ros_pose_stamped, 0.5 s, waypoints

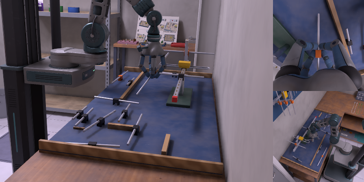R 494 8 95, 0 0 -100, -26 97 0, 18, tips 0 -16 155, 15 0 154, 0 21 157, -22 0 157. Base. Camera 696 -1388 445, -18 94 -29, 98 20 3
pose: {position: {x: 0.4942, y: 0.0080, z: 0.0955}, orientation: {x: -0.129, y: 0.992, z: -0.001, w: 0.000}}
gripper: {position: 0.0177}
thumb: {thumb_x: 0.0000, thumb_y: -0.0159, thumb_z: 0.1549}
index: {index_x: 0.0146, index_y: 0.0000, index_z: 0.1542}
middle: {middle_x: 0.0000, middle_y: 0.0208, middle_z: 0.1569}
ring: {ring_x: -0.0220, ring_y: 0.0000, ring_z: 0.1570}
base: {forward: 0.0000, left: 0.0000, turn_left: 0.000}

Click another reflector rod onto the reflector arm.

pose: {position: {x: 0.4817, y: -0.0236, z: 0.0994}, orientation: {x: -0.256, y: 0.966, z: -0.042, w: -0.012}}
gripper: {position: 0.0034}
thumb: {thumb_x: 0.0000, thumb_y: -0.0149, thumb_z: 0.1549}
index: {index_x: 0.0114, index_y: -0.0010, index_z: 0.1523}
middle: {middle_x: 0.0010, middle_y: 0.0137, middle_z: 0.1539}
ring: {ring_x: -0.0138, ring_y: -0.0010, ring_z: 0.1541}
